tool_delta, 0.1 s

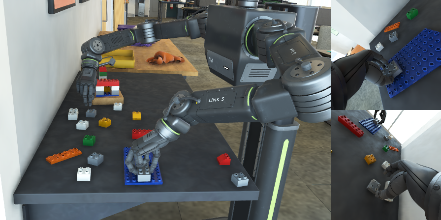R -251 401 1141, 0 100 0, -2 0 -100, 52, tips 13 7 105, 20 71 106, 5 72 105, -8 34 55, -18 33 50. L -28 437 734, -1 100 0, 99 1 12, 26, tips 13 -20 104, 20 -58 105, 6 -58 105, -9 -36 47, -18 -35 43. Base. Camera 465, 2 35 94, 100 -7 0

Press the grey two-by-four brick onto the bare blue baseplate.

R500500500500500500501t500500500i500500500m500500500r500500500l500500501 L500499511500500500484t505457478i497523491m498522490r500501500l500501501 B500500500
